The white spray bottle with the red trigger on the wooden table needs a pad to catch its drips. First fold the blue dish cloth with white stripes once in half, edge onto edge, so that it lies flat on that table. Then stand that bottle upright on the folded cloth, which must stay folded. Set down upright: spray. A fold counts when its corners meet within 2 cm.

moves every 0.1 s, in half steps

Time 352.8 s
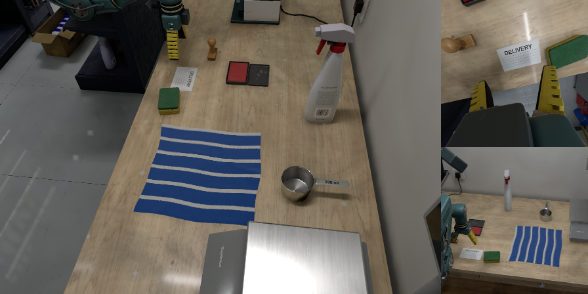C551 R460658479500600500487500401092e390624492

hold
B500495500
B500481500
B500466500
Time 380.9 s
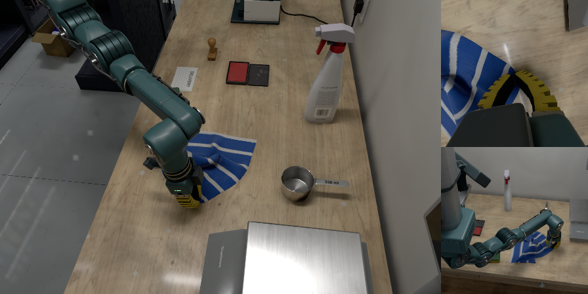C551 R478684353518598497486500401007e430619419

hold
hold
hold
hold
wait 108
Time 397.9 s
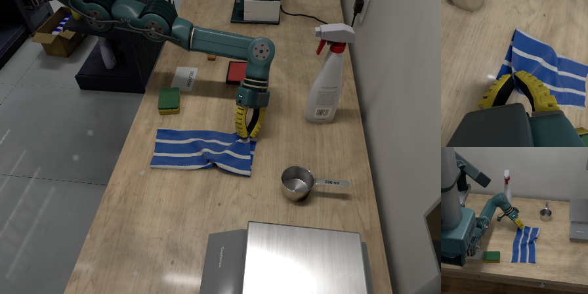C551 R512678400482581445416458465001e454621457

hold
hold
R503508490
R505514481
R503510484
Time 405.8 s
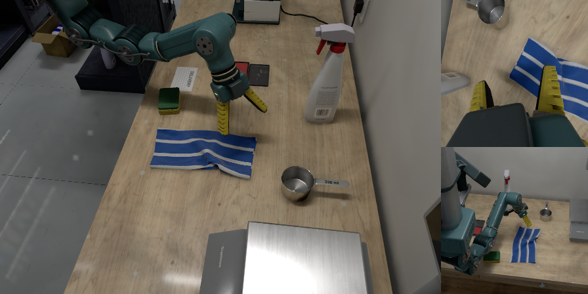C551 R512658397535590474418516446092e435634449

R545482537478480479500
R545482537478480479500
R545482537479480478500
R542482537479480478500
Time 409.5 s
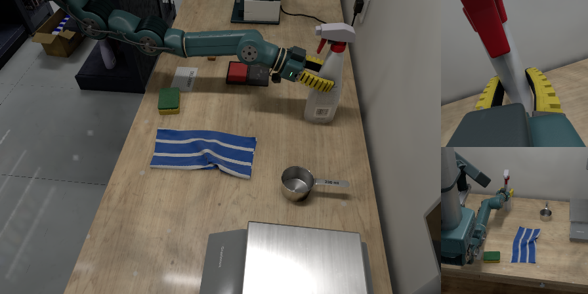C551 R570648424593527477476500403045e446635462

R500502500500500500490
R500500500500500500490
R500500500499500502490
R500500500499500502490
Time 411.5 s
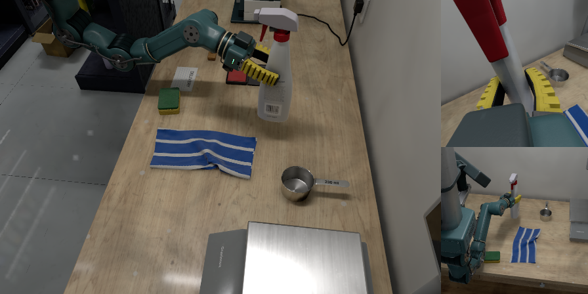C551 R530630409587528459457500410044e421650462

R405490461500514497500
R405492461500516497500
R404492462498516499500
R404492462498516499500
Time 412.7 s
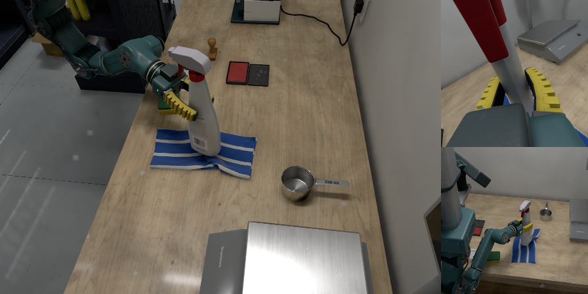C551 R484643392576527441438500421044e388660468

R500522500
R500518500
R500512500
hold
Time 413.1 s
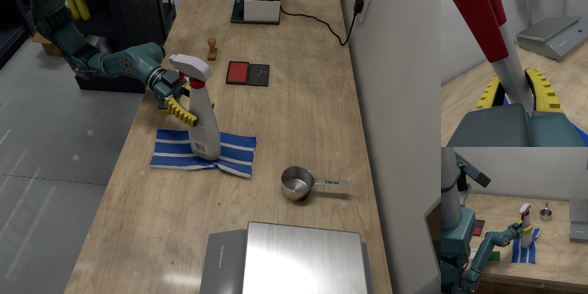C551 R484647392576527441438500421044e387661469

hold
hold
R500502500
R500504500500500500540
R500504500500500500540
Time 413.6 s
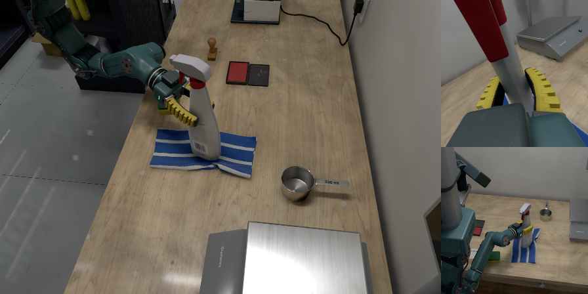C551 R485647392576527441438500421047e387661469

R499504502500500500540
R499502502500500500534
hold
hold
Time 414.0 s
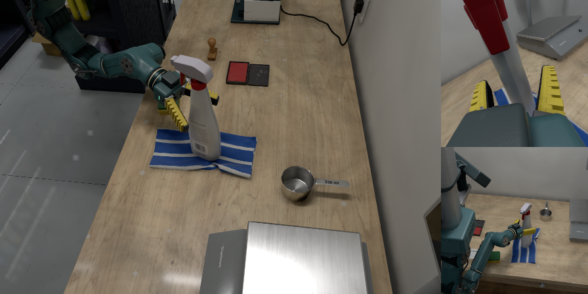C551 R484648392576527441438500421091e386661469

hold
hold
hold
hold
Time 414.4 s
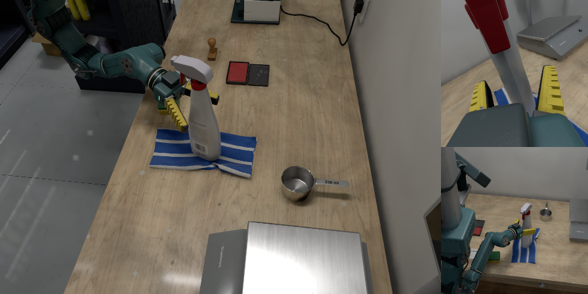C551 R484648392576527441438500421092e386661469

R488496508
R472490521
R458484533
R449480541
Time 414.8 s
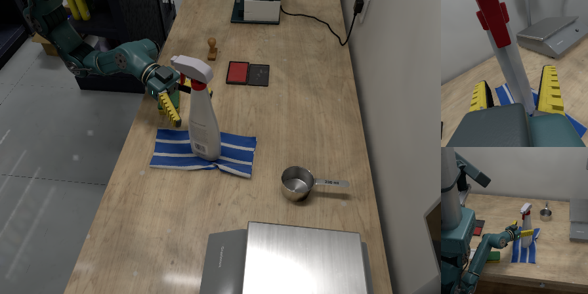C551 R479646397576527441438500421092e381661471

R442478545
R438478547
R443480544
R451484537
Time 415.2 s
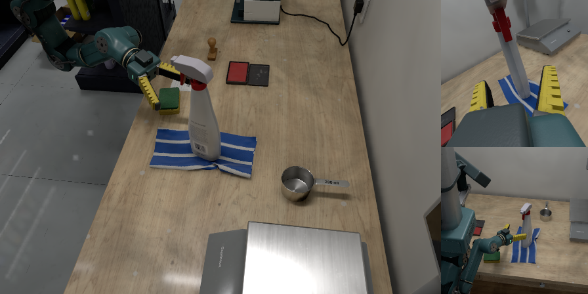C551 R466641407576527441438500421092e366658477

R464486528
R475490518
R490496510
R497500503
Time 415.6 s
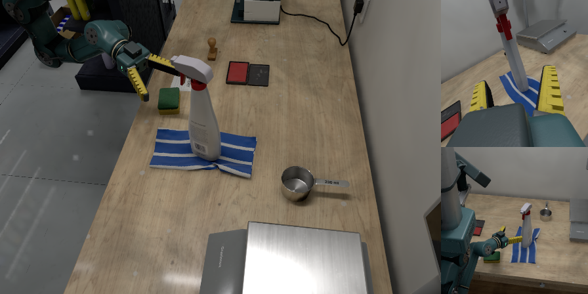C551 R460639411576527441438500421092e358656478

hold
hold
hold
hold
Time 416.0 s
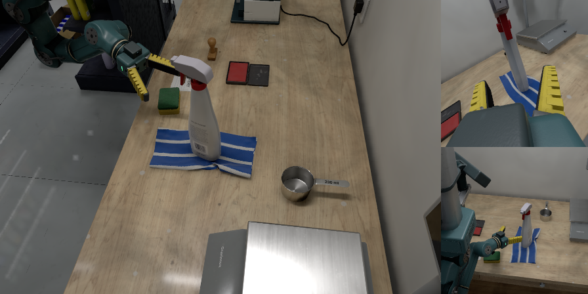C551 R460639411576527441438500421092e358656478

hold
hold
hold
hold
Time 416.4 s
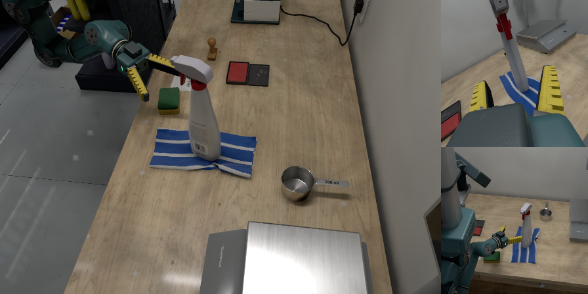C551 R460639411576527441438500421092e358656478

done
